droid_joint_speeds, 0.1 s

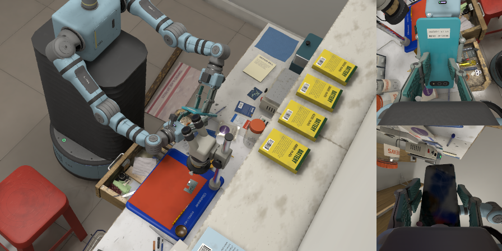R joints 52 8 48 89 -81 86, 587 -61 114, 27 96 -8, -94 24 -25, 75. L joints 75 -9 40 40 -95 -88, 584 -28 144, 13 -70 -70, -93 16 -33, 36. Torso joints 169. Camera 1025 -1138 1739, -23 52 -83, 85 52 10

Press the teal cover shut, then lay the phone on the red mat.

[0.00, -0.01, 0.02, -0.01, 0.01, 0.02, 0.46, 0.00, -0.02, -0.04, -0.01, 0.04, -0.01, 0.70, 0.000]
